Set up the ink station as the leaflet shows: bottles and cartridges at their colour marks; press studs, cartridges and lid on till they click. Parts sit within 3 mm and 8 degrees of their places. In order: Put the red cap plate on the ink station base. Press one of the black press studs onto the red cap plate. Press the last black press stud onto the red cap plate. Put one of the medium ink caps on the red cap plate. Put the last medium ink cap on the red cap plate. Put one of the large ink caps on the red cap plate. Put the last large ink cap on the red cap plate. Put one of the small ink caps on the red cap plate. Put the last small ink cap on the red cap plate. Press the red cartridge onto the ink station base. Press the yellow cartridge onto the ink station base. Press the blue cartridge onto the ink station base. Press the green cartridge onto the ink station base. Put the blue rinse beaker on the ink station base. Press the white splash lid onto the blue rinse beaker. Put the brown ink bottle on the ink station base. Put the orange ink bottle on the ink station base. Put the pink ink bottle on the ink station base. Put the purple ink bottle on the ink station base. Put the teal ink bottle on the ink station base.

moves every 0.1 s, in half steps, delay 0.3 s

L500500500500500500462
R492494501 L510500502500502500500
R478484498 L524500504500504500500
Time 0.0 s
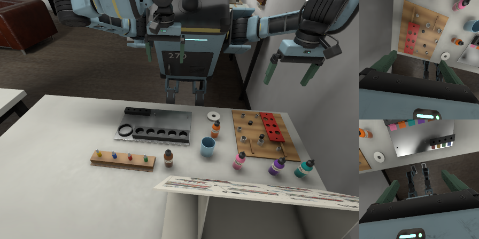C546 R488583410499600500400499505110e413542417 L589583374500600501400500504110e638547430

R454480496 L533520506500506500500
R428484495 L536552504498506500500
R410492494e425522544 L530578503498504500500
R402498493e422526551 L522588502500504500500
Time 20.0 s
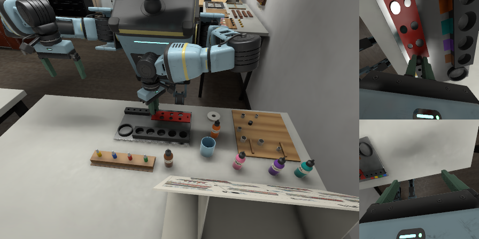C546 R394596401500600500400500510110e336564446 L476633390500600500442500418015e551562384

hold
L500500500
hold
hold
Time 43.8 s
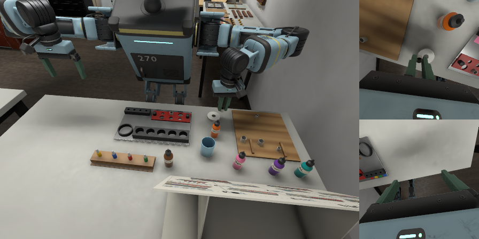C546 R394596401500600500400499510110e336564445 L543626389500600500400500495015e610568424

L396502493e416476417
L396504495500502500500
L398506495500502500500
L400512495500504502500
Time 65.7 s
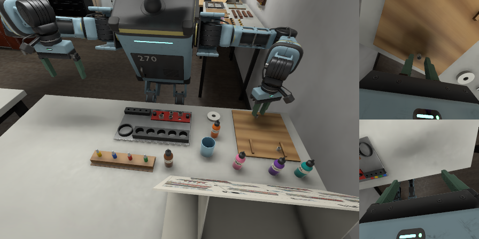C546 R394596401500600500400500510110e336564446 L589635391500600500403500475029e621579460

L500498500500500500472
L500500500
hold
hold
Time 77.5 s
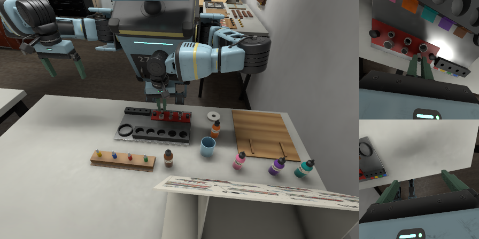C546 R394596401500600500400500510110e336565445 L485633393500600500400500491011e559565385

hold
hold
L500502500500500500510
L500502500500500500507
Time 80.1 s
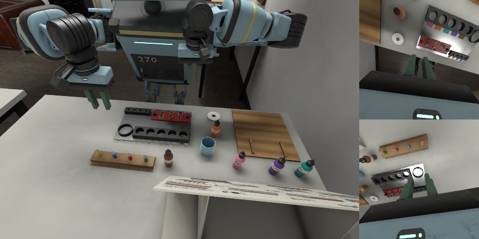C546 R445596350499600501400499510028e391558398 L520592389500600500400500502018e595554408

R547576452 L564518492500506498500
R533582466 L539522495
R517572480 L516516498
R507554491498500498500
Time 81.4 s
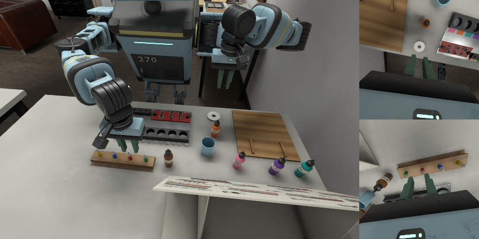C546 R461622333500600500400500510028e413571393 L543596386500600500400500509018e607562421

R500538500
R500532500
R500520500
hold
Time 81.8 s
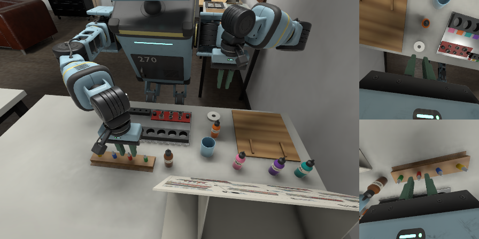C546 R459630333500600500400500510028e411576393 L543596386500600500400500509018e607562421

hold
R500500500500500500472
hold
hold
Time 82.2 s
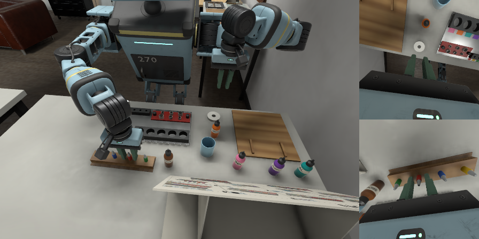C546 R459633333500600500400500510028e411577393 L543596386500600500400500509018e607562421

hold
hold
hold
R500480500
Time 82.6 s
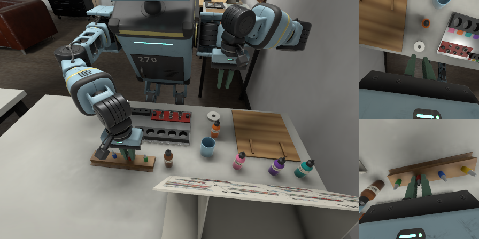C546 R459633333500600500400500510012e411577393 L543596386500600500400500509018e607562421

R499460504
R503452521
R505456543 L500500500
R509464568500498500500
R511476588
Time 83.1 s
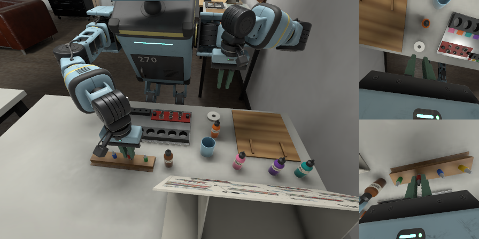C546 R459627335500600500400500510012e409573393 L543596386500600500400500509018e607562421

R512486596e448482509
R511492598
R513496601
R513498601
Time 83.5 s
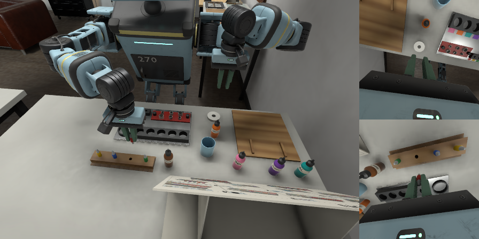C546 R461621352500600499400500509012e398569395 L543596386500600500400500509018e607562421

R513500601
R513504601
R514508597502498500500
R513512588
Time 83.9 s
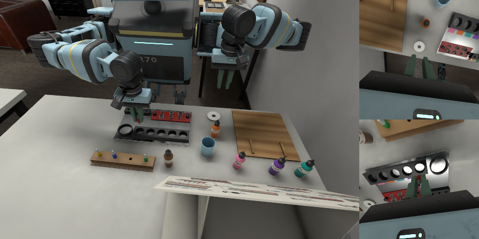C546 R464620371500600499400500509012e391568397 L543596386500600500400500509018e607562421

R510518566
R505520541e504504499
R501514520 Le500494502
hold
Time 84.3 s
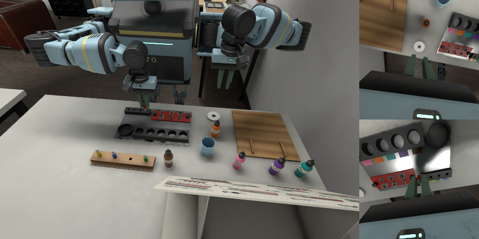C546 R467622390500600499400500508012e390569397 L543596386500600500400500509018e607562421

hold
hold
R494508499
R488514500
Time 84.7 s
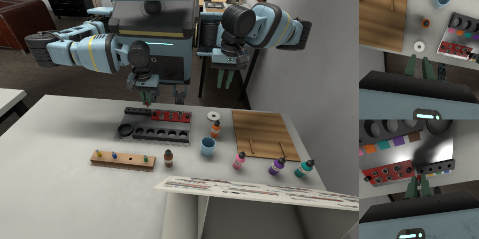C546 R467624394500600500400500508012e390568397 L543596386500600500400500509018e607562421

R488518500
R492518499
R496520498
R501518496
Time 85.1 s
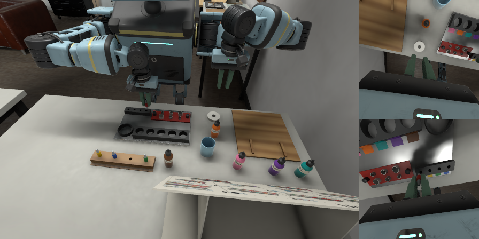C546 R465626394500600500400500508012e389570397 L543596386500600500400500509018e607562421

R501510496
hold
hold
R500510498
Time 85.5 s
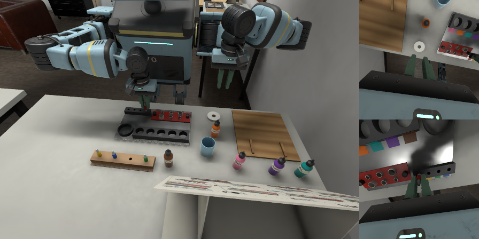C546 R465630394500600500400500508012e388572397 L543596387500600500400500509018e607562421

R500518498
R500522498
R500522498
R500524498
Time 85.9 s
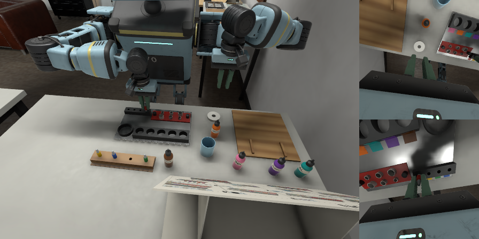C546 R465631394500600500400500508012e388572397 L543596387500600500400500509018e607562421

R500522498
hold
hold
hold
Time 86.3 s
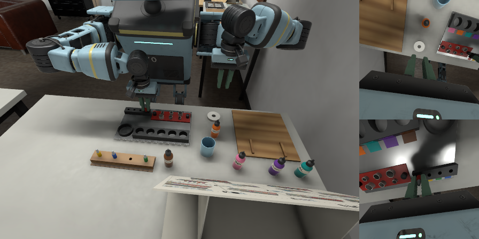C546 R465632394500600500400500508012e388573397 L543596387500600500400500509018e607562421

R500518498
R500512498
R500506498
R500502498500500500510
R500502498500500500508
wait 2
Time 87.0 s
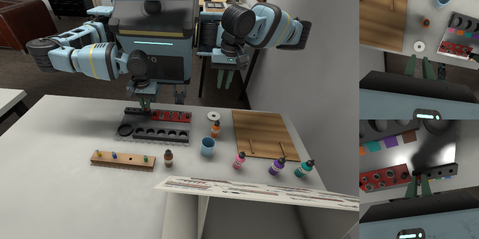C546 R465632394500600500400500508012e388573397 L543596386500600500400500509018e607562421

R500498500
hold
hold
hold
R500486500
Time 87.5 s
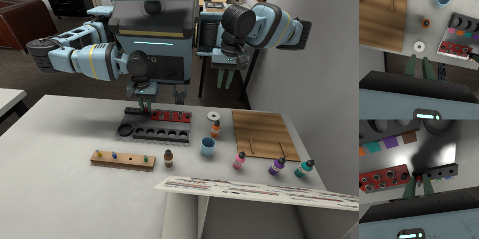C546 R465632394500600500400500508020e388573397 L543596386500600500400500509018e607562421

R500470500
R500458500
R498452498
R487454478
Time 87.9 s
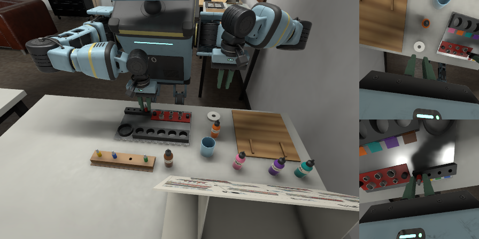C546 R465629393500600500400500508020e388572397 L543596386500600500400500509018e607562421

R474462454500500500509
R461474430
R453484415e468494512
R447492408e472500511
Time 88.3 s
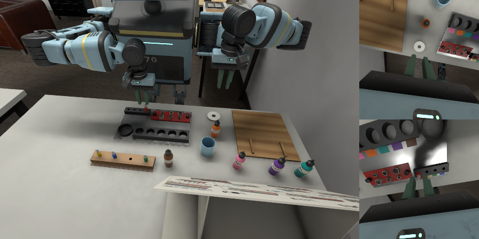C546 R462620389500600500400500508026e386567398 L543596386500600500400500509018e607562421

R447494408498502500500e481500508
R449498409
R448500406
R448502406
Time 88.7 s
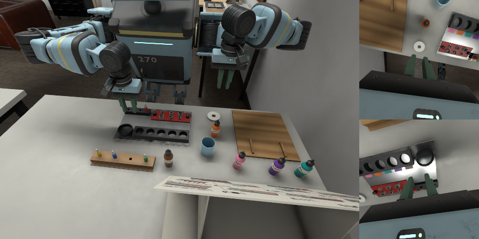C546 R451617370500600500400500509029e381567400 L543596386500600500400500509018e607562421

R447506408
R451510411
R454512417
R466518437
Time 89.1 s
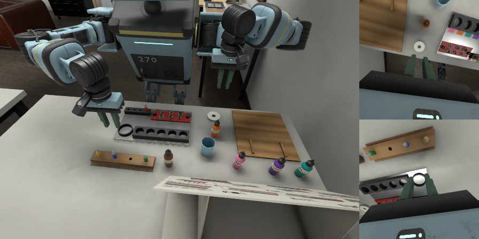C546 R438618348500600500400500509029e381568400 L543596386500600500400500509018e607562421

R477522459
R490516481
hold
hold
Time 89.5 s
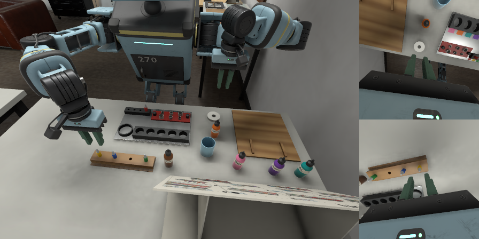C546 R431621336500600500400500509029e385571398 L543596386500600500400500509018e607562421

hold
R502516500
R502532502
R502540502
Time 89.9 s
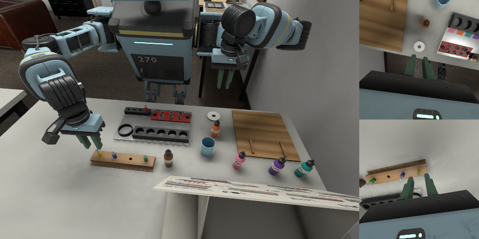C546 R431621336500600500400500509029e386571398 L543596386500600500400500509018e607562421

R500540500
R500538500
R500530500
R500518500
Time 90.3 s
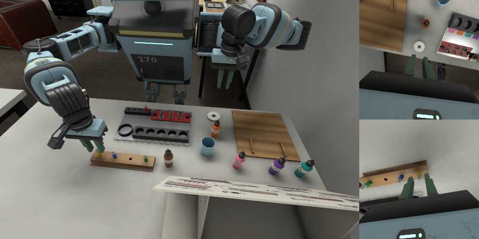C546 R432630336500600500400500509029e385575398 L543596386500600500400500509018e607562421

hold
hold
R500500500500502500472
hold
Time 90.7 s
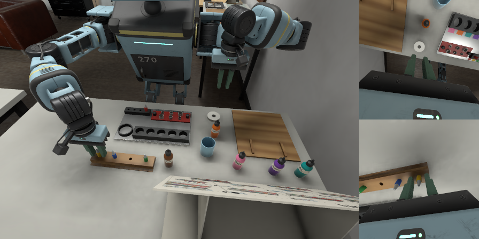C546 R432633337500600500400500509029e385577398 L543596386500600500400500509018e607562421

R500500500500500500500
hold
hold
hold
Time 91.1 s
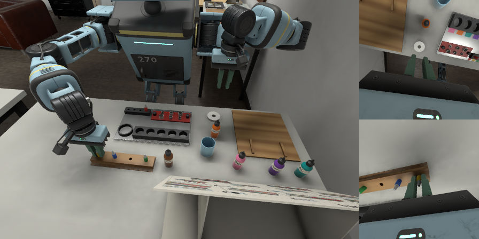C546 R432633337500600500400500510012e385577398 L543596386500600500400500509018e607562421

R500480500
R501460504500502500500
R510452519500510500500
R517458541500522500500
R523470553500530500500e479474509
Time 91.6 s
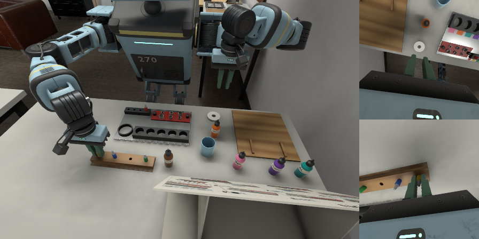C546 R432631337500600500400500510012e385575398 L543596386500600500400500509018e607562421

R526480562502534500500
R530488566502536500500
R530492566502538498500
R530496566502538498500
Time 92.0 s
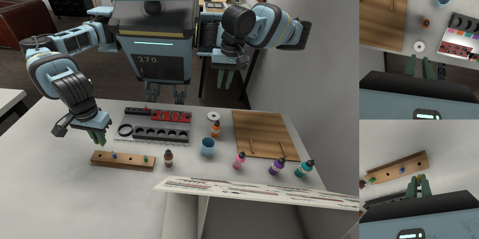C546 R435623345500600499404500527012e381570400 L543596386500600500400500509018e607562421

R530498566502538500500
R530498566502538500500
R530498566502536498500
R528500566502536498500
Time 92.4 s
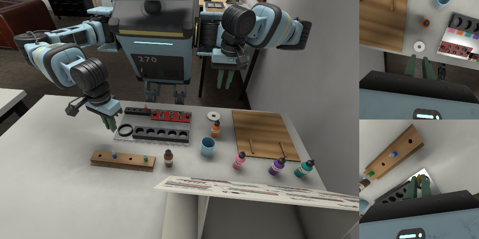C546 R442621360500600499415500552012e378569401 L543596386500600500400500509018e607562421

R528502566500538500500
R530504564500538500500e506486499
R530504564502538500500e508488497
R530508566502538500500e511492495
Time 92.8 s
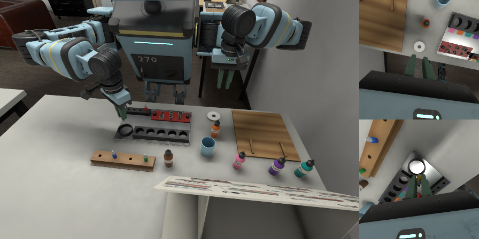C546 R448621374500600500432500573012e377568402 L543596386500600500400500509018e607562421

R528512564502536500500e513500494
R524518551502528500500e517504492
R517522537502520498500
R508516519500512500500
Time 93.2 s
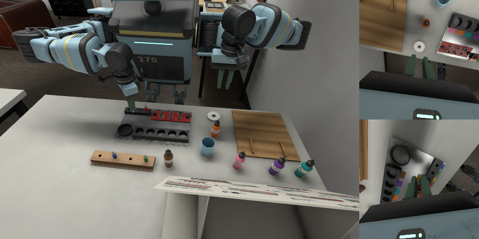C546 R455623388500600499455500589012e380567401 L543596386500600500400500509018e607562421

R501504506500504500500
hold
hold
R502510500
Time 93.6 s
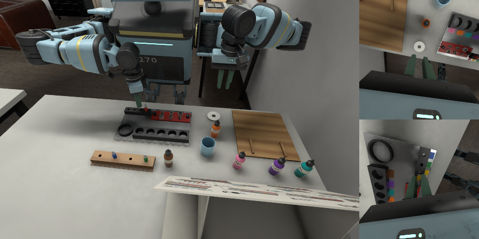C546 R458626394500600500467500594012e381568400 L543596386500600500400500509018e607562421

R502518500
R500520500
R498516498
R498510498
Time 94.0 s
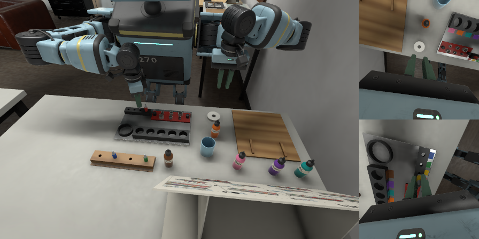C546 R458628394500600500467500594012e382569400 L543596386500600500400500509018e607562421

hold
hold
R498510500
R498516500
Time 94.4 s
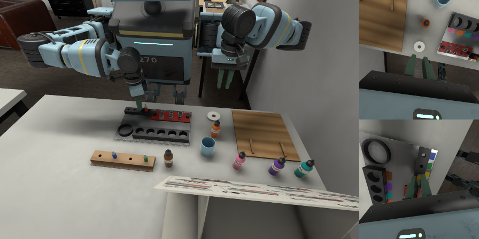C546 R458630394500600500467500594012e381570400 L543596386500600500400500509018e607562421

R500520500
R500520500
R500522500
R500522500
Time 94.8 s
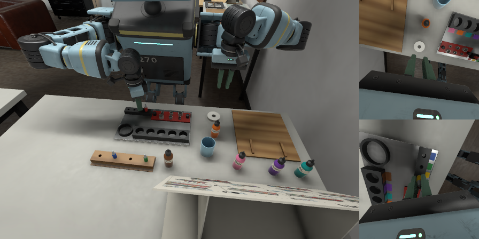C546 R458631394500600500467500594012e381571400 L543596387500600500400500509018e607562421

hold
hold
hold
R500512500
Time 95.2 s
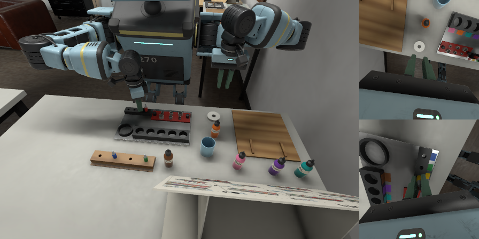C546 R458632394500600500467500594012e382572399 L543596387500600500400500509018e607562421

R500504500500500500510
R500502500500500500508
hold
hold
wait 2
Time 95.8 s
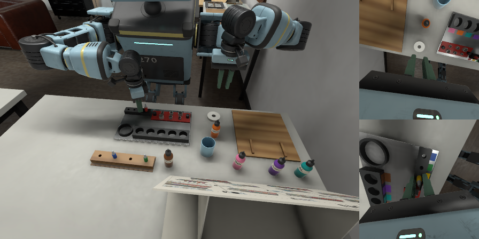C546 R458633394500600500467500594019e382572399 L543596386500600500400500509018e607562421

R500484498
R500468500
R500456500
R499454496
R495456477
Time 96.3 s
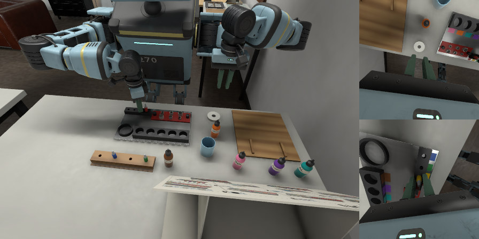C546 R458630394500600500467500594019e382570400 L543596386500600500400500509018e607562421

R492464455500498500509
R485474429500496500500e498484504
R481484413500496500500
R480490405500496500500
